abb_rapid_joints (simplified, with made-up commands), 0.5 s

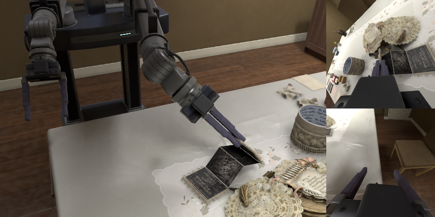R joints 9 4 4 0 -41 0, 631 -265 66, 75 -12 -66, -16 -99 0, 80. L joints -14 161 184 -49 -65 23, 910 125 80, 57 56 -59, 18 -79 -58, 3. Torso joints 493. Camera 1347 -224 522, -77 30 -56, 36 93 0
T_ROB_R: MoveAbsJ [9.2,4.1,4.1,-0.2,-40.9,0.0], v10, fine, tool0;
T_ROB_R: g_MoveTo 80.0;
T_ROB_L: MoveAbsJ [-13.9,161.4,183.7,-49.1,-65.1,23.5], v10, fine, tool0;
T_ROB_L: g_MoveTo 3.3;
Set_torso [493.0];

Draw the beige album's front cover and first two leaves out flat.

T_ROB_L: MoveAbsJ [-9.6,149.4,171.4,-38.0,-58.8,24.1], v100, fine, tool0;
T_ROB_L: g_MoveTo 34.3;
